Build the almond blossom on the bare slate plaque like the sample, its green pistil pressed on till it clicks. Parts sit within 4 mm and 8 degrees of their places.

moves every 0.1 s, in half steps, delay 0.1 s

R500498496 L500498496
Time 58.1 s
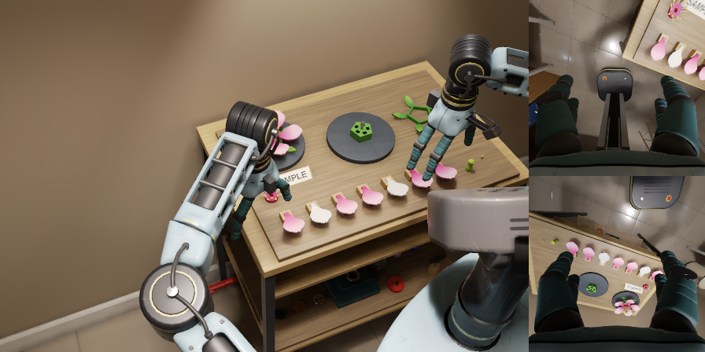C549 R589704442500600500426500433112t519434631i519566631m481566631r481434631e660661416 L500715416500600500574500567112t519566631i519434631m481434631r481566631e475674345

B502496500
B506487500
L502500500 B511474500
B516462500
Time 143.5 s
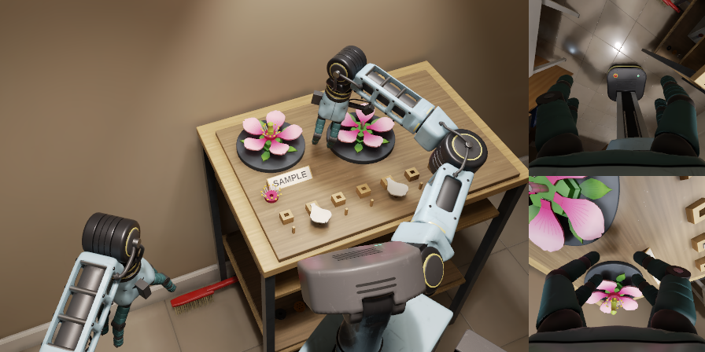C549 R538753499486599501493500400043t519470631i519529630m481530631r481470631e601716449 L447732375500600500561500579112t519566631i519434631m481434631r481566631e434698302

R438500437499404492500
R438500437501404494500
R438500435503406494500
R438502435503406494500
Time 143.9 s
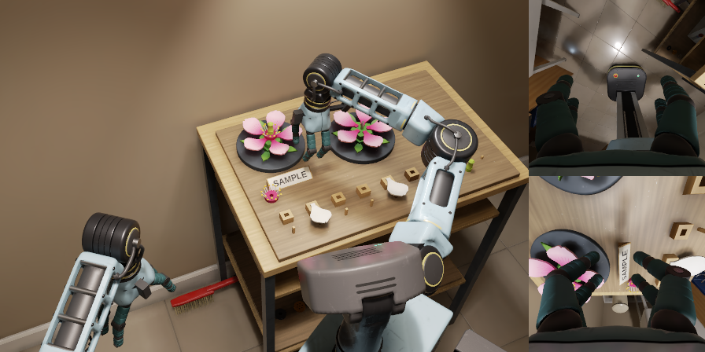C549 R527753489492600496548500412043t519470631i519529630m481530631r481470631e596711451 L447732375500600500561500579112t519566631i519434631m481434631r481566631e435698302

R440502435505406493500
R440502437506404495500e455476510
R440502437506404497500e459480508
R440506437506408497500e457482508
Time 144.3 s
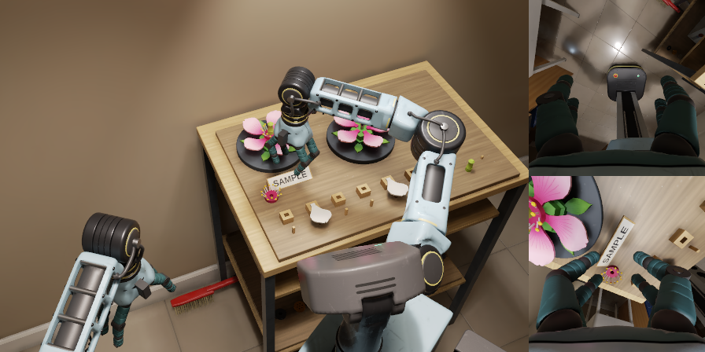C549 R518754480498600496584500446043t519470631i519529630m481530631r481470631e591707452 L447732375500600500561500579112t519566631i519434631m481434631r481566631e434698302

R447518443506418499500
R455528452506432499500
R471538466504454502500
R486542481502474500500
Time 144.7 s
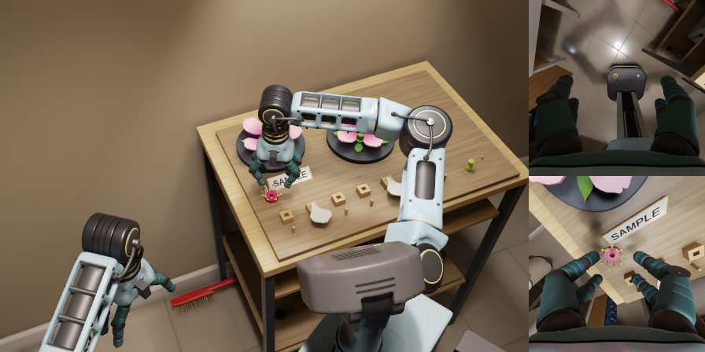C549 R509758470500600500600500493043t519470631i519529630m481530631r481470631e583704453 L447732375500600500561500579112t519566631i519434631m481434631r481566631e434698302

R495534492
R500524496e498494498
R500510498500500502500
hold
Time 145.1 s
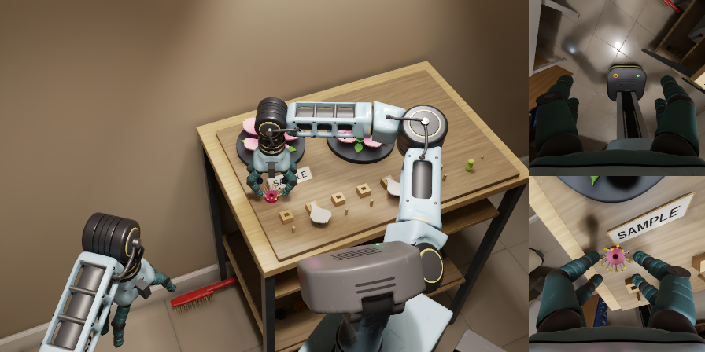C549 R508763469500600500600500498043t519470631i519529630m481530631r481470631e583704453 L447732375500600500561500579112t519566631i519434631m481434631r481566631e434698302

hold
hold
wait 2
R500510500
R498522504
